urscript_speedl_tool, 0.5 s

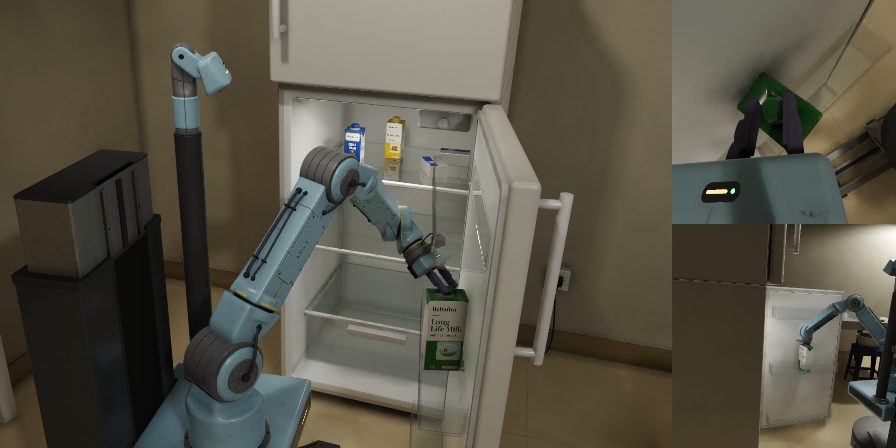R 268 692 1266, 58 59 -56, -70 0 -72, 26. Base. Camera 1401, 1 39 92, 100 -3 0

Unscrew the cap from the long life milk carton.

speedl(in_tool([0.007, -0.001, 0.012, 0.85, 0.01, -0.63]), a=5)
rq_move(255)
set_base([0.000, 0.000, 0.000])
